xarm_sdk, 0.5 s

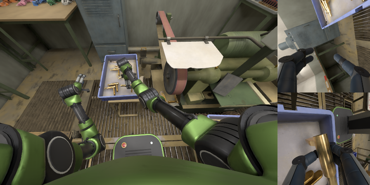R 592 49 585, -56 -12 -82, -83 3 56, 0, tips 0 -1 140, 12 0 142, -12 0 142. L 614 409 707, 96 0 -27, -25 43 -87, 51, tips 0 35 145, 12 -34 147, -12 -34 147. Base. Head -4 58. Camera 103 -3 1283, 53 -4 -85, -7 -100 0
right.set_servo_cartesian([591.6, 48.7, 584.8, 145.8, -6.5, -87.7])
right.set_gripper_position(0)
right.move_thumb(0.0, -1.3, 140.2)
right.move_index(11.5, 0.4, 142.5)
right.move_middle(-11.5, 0.5, 141.9)
left.set_servo_cartesian([613.5, 409.5, 707.2, -107.6, 24.6, -97.6])
left.set_gripper_position(347)
left.move_thumb(0.0, 34.7, 145.2)
left.move_index(11.5, -33.8, 146.6)
left.move_middle(-11.5, -33.8, 146.5)
base.move(0.0, 0.0, 0.0)
head.move(-4.0, 58.0)

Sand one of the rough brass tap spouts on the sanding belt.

right.set_servo_cartesian([593.4, 48.8, 583.1, 146.0, -6.6, -87.7])
right.move_thumb(0.0, 13.7, 132.2)
right.move_index(11.5, -11.6, 136.5)
right.move_middle(-11.5, -13.5, 133.9)
left.set_servo_cartesian([613.4, 409.4, 707.7, -107.5, 24.6, -97.6])
left.set_gripper_position(348)
left.move_thumb(0.0, 34.9, 145.2)
left.move_index(11.5, -34.1, 146.6)
left.move_middle(-11.5, -34.1, 146.6)
head.move(-4.1, 58.0)
